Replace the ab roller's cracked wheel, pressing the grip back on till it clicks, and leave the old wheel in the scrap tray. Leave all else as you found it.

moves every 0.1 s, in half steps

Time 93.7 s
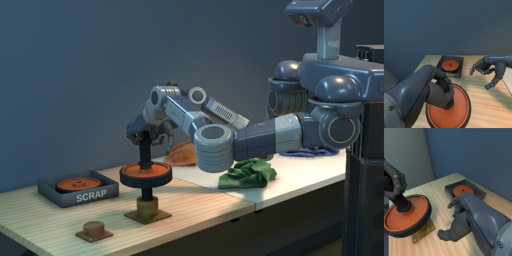C512 R471611724491579440401500515043t515507624i515587626m506543574r490540566l479539559e567615754 L465597688516584552592506462000t518461620i522452621m504439624r490457556l479458551e514577582

L498520492t498475488i498510496m501525487
L497520490t498475488i498511495
L497522490t499473487i497512495m499524487
R501498497 L497528490t499471486i495510496m498524487
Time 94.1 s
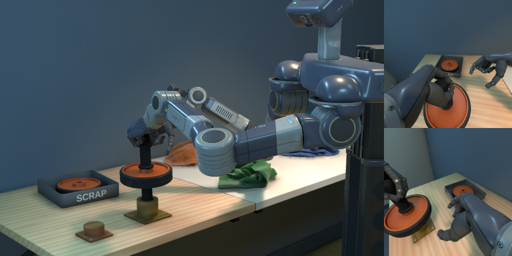C512 R471611724490579440401500515043t515507624i515587626m506543574r490540566l479539559e566615754 L465599688515584553592507463000t518461621i524453621m506441624r490456556l478458551e514579582

L497534490
L496536488t503467482i498513493m498522489
Li497514492
hold
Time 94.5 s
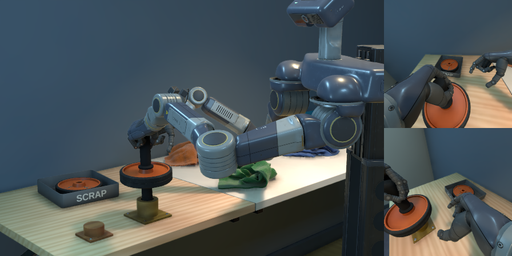C512 R471611724490579440401500515043t515507624i515587626m506543574r490540566l479539559e566615754 L466601689515583553592508462000t518460621i522451623m507443625r490456555l478458551e515580582

hold
L495520489t502468482i496515493m498522488
L496510488
L495502489e499490498
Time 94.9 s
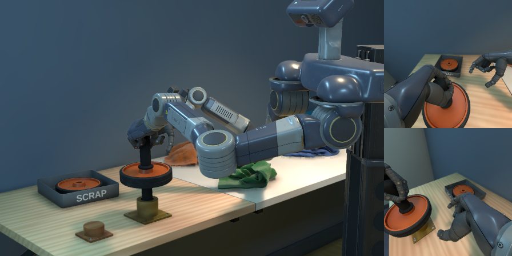C512 R471611724491579440401500515043t515507624i515587626m506543574r490540566l479539559e566615754 L466600689516583553592506462000t518459621i522451624m507442626r490456555l478458551e515580582

L494496488t502468482i497517491m498524487e497484499
L495492487
L495488487
L495486487
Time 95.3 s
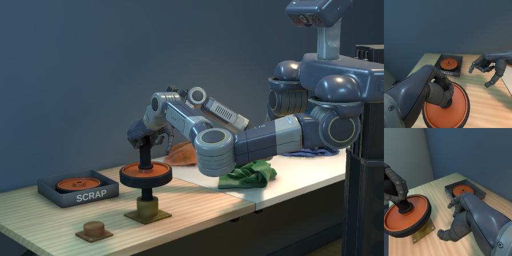C512 R471611724491579440401500515043t515507624i515587626m506543574r490540566l479539559e566615754 L466600689517583553593505462000t518460621i522451623m507443627r490456556l478458551e514579582

L496484488t503466481
hold
hold
L495492489t501482492i499509496m499513493
L495498489t500500499i500501500m500501500
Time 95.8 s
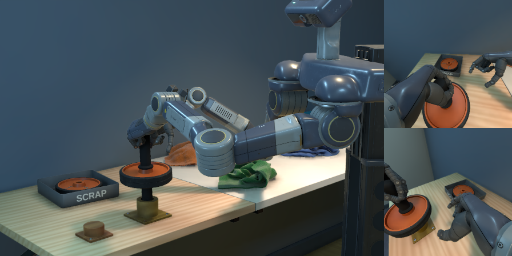C512 R471611724491579440401500515043t515507624i515587626m506543574r490540566l479539559e566615754 L466600689517583553593505463000t518461622i523451623m508443627r490456556l478458551e514579582

L496498488t500501500i500498500m500498500
Lt500502500i499497500m499497500
L495498489t500502500i500496500m499497499
L496494488t498508500i500489501m499492498r500501502l500501501
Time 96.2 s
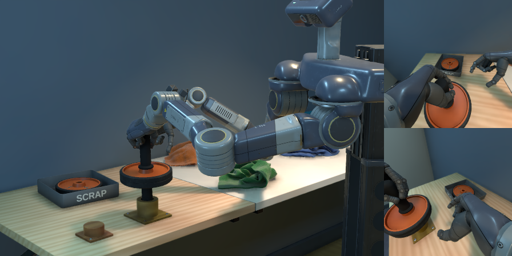C512 R471611723491579440401500515043t515507624i515587626m506543574r490540566l479539559e566615754 L465600688516584552593505463008t520465622i522447624m507437627r490457556l478458551e514579582

L496482484t496520501i500480501m499483497r500503504l500502504
L495468478t495531501i500477502m499476497r500502507l500501503
L492448466t495537499i501473501m499478499l501501505
L490432458t498517500m500488500
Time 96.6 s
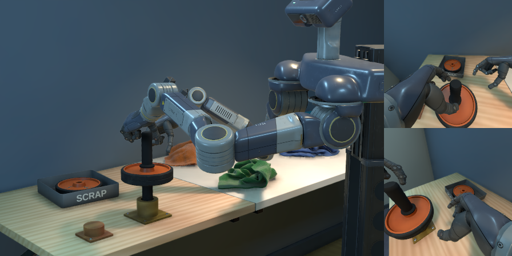C512 R470611723491579440401500515043t515507624i515587626m506543574r490540566l479539559e566615754 L463594683516584551593505463064t515496624i523421626m506414624r490459562l478460555e514576579

L489426456t500500501m500497501r500500502l501501504e500464482
L490430458t501492501r500500502l500500502e502462481
L492444466i500499500
L496462475r500501501l500500501
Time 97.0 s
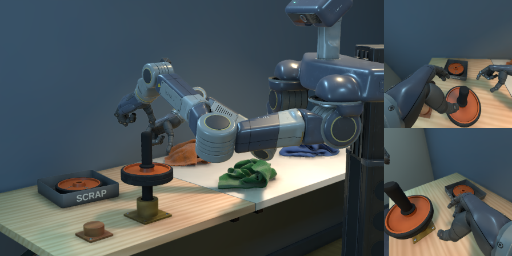C512 R471611723491579440401500515043t515507624i515587626m506543574r490540566l479539559e567615754 L460578674516584551593505463070t515496624i524411625m506411625r490459565l479461559e514568576

L500482487r500501501
hold
L502498499
hold
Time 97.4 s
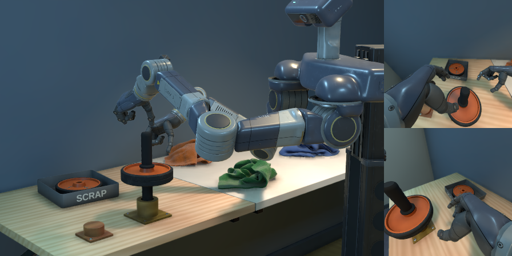C512 R471611724491579440401500515043t515507624i515587626m506543574r490540566l479539559e567615754 L460577673516584551593505463070t515495624i524411626m506411625r490460566l479461560e514568575

L504498498
hold
hold
hold
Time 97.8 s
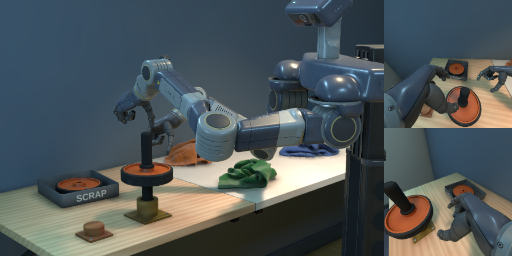C512 R471611723491579440401500515043t515507624i515587626m506543574r490540566l479539559e567615754 L460577673516584551593505463070t515495624i524411626m506411625r490460566l479461560e515568575

hold
hold
hold
hold
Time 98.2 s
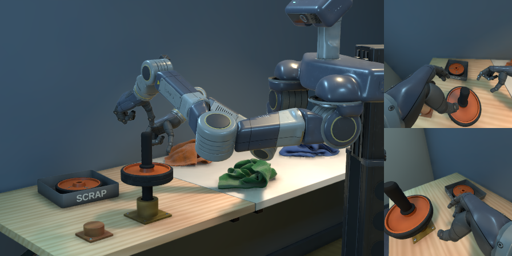C512 R471611723491579440401500515043t515507624i515587626m506543574r490540566l479539559e567615754 L460577673516584551593505463070t515495624i524411626m506411625r490460566l479461560e515568575

hold
hold
hold
hold
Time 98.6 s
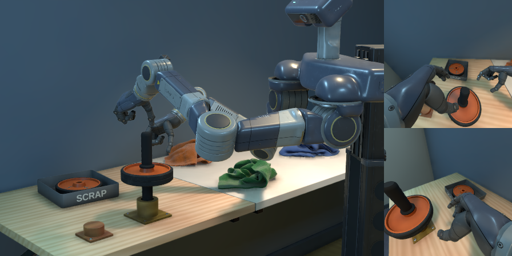C512 R471611723491579440401500515043t515507624i515587626m506543574r490540566l479539559e567615754 L460577673516584551593505463070t515495624i524411626m506411625r490460566l479461560e515568575

done
